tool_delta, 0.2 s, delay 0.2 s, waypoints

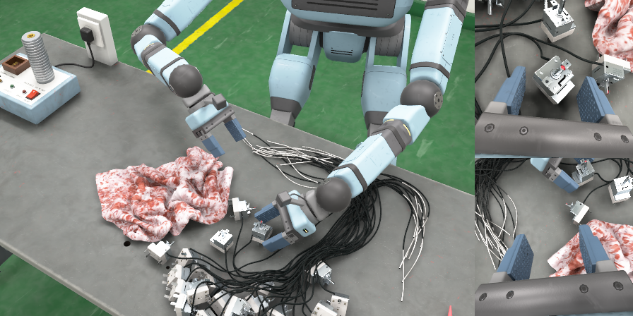R -56 894 950, 53 69 -49, -67 -1 -74, 62. L 27 1013 784, -85 51 -14, -20 -5 98, 69. Camera 1041, -3 70 71, 100 4 0

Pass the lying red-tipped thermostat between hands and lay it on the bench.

R500500500500500500500 L503499490500500500500
